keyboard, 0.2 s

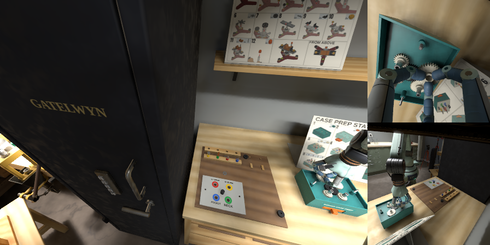R 650 608 320, 6 100 5, 36 -6 93, 14, tips 0 -15 132, 13 7 132, -13 7 132. Base. Camera 1567, 0 65 76, 100 0 0

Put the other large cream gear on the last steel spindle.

> f1 k2 j2 x14
